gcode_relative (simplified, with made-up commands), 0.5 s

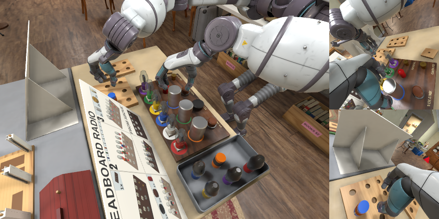R 979 39 110, 0 0 -100, 69 -73 0, 42, tips 21 27 153, 30 89 155, 6 89 155. L 723 191 142, -1 1 -100, -84 54 1, 63, tips 21 -16 153, 30 -100 154, 6 -100 154. Camera 921 612 562, -21 -59 -78, -95 33 1

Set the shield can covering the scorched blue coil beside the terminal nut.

T1 G91 G1 X0.0 Y-0.3 Z0.0 A0.0 B0.0 C0.0 S41.6
T2 G91 G1 X1.2 Y-9.4 Z0.3 A-0.1 B-0.1 C-0.2 S63.1
